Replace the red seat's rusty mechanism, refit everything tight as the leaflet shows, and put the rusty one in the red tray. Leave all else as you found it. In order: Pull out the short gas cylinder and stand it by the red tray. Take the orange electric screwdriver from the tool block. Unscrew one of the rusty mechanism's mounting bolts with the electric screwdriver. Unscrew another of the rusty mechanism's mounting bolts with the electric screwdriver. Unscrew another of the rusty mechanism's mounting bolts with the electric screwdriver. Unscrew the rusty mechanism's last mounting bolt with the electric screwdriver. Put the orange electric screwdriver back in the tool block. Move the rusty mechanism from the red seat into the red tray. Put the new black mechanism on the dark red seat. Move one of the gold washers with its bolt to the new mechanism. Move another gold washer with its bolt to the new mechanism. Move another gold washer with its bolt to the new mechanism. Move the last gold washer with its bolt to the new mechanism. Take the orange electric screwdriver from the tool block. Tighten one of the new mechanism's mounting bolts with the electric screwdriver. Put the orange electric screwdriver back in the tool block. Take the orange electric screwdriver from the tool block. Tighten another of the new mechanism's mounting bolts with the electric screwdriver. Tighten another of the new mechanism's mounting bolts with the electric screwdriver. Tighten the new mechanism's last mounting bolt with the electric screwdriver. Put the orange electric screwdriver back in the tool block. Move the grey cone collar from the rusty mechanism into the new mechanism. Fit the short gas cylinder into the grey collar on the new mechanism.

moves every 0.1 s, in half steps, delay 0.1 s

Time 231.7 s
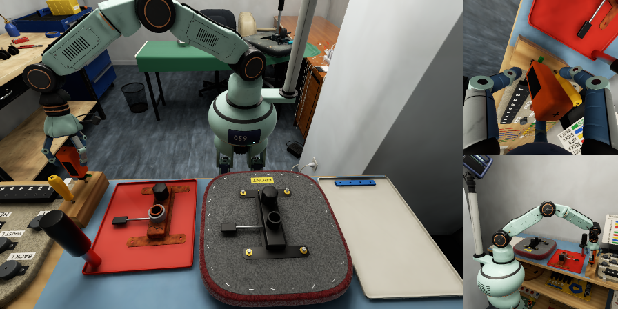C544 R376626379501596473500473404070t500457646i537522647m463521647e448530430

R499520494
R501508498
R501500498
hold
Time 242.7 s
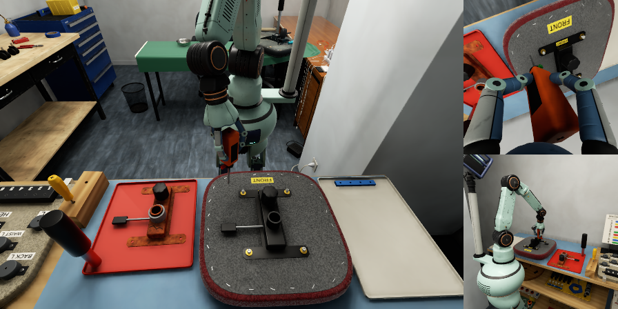C544 R502606369522596482571472435039t500478645i521513646m470518646e511490444

R546494479498468499500
R533496486500476497500
R516496493
R504498498500496500500
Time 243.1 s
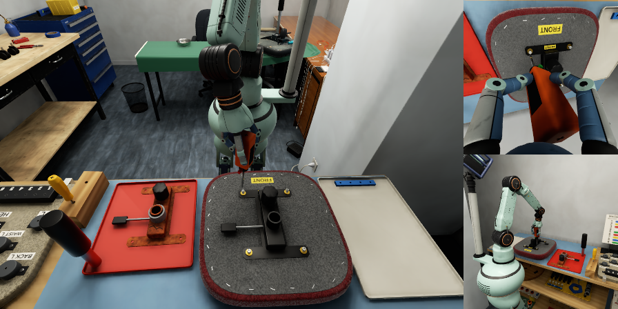C544 R511605366525596488583472452039t500478645i521513646m470518646e512491440

R500498500
R500498500498500499500t501520490
hold
hold
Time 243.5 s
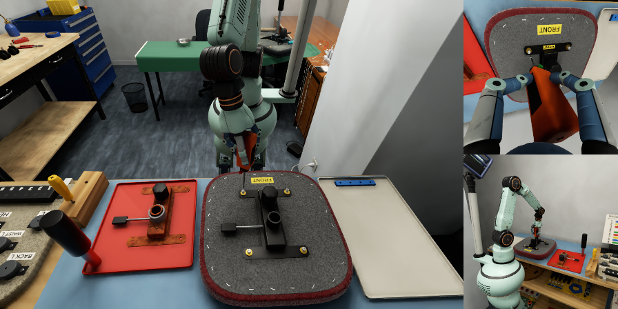C544 R512605366526596487584471453039t500478645i521513646m470518646e512491439

R501510506
R501518508
R502516504500500503500
R500510500
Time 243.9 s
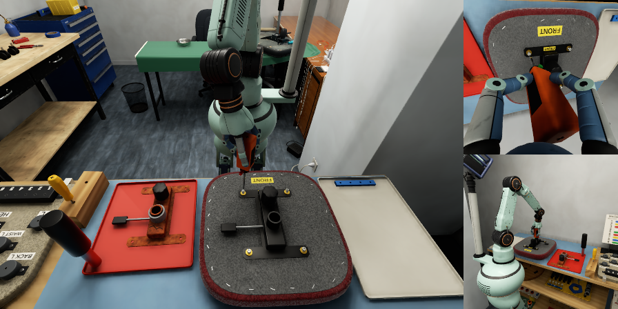C544 R512608366526596487584472453039t500478645i521513646m470518646e512491439

R501506498500500500500
R500504497
R500506497
R501506498
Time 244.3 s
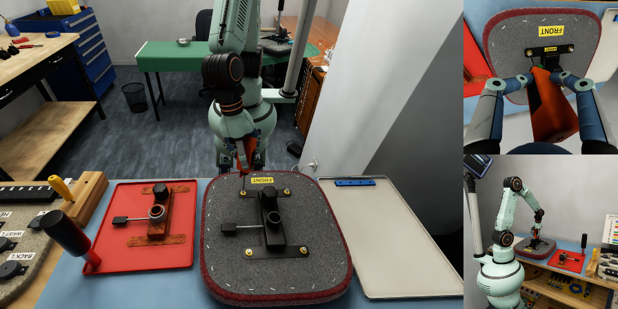C544 R512610366525596487584472453039t500478645i521513646m470518646e511492437

R500508500
R499510502t501519491m537485481
R499514502t501519491i467488480m536485481
R502518501
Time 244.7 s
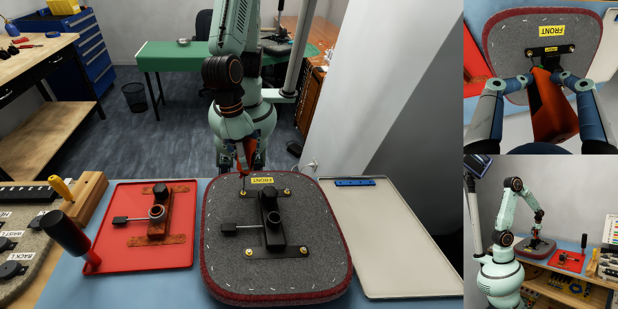C544 R512611366525596487584472453039t500479645i521514646m470519646e511492436

R502518501
Rt500521489i471479481m533478483
hold
hold
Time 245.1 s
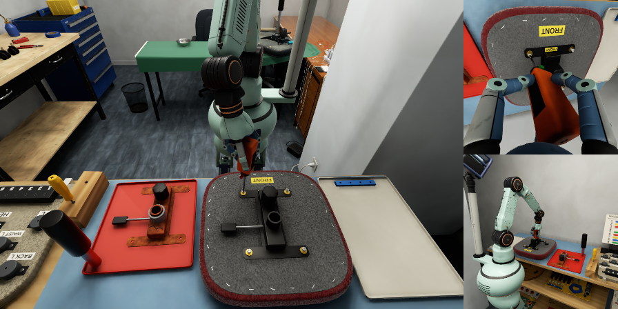C544 R512611366525596487584471453038t500481644i521515645m469520646e511492436

hold
hold
hold
hold
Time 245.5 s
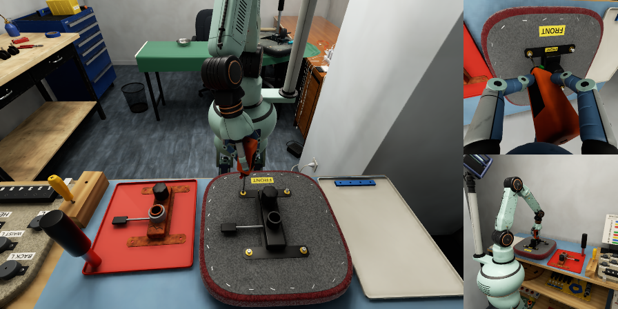C544 R512612366525596487584471453038t500481644i521515645m469520646e511492436

hold
R500514500
hold
R500514500
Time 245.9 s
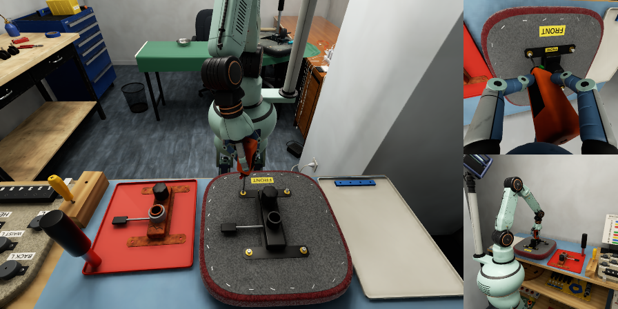C544 R512612366525596487584471453038t500481644i521515645m469520646e511492436

hold
R503514500
hold
R500514500
